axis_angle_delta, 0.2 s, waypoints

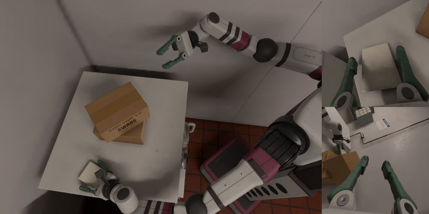R 504 289 1179, -18 98 12, 57 0 82, 36. L 412 728 878, 81 36 -47, 40 -92 0, 100. Camera 141 561 1700, 38 -26 -89, -60 -80 -3

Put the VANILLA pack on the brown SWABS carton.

right position: -0.1 0.0 0.0; rotation: 0.61 -0.28 -0.74 0.3
left position: 0.0 0.0 -1.0; rotation: -0.74 0.66 -0.08 0.6; gripper: 7.2
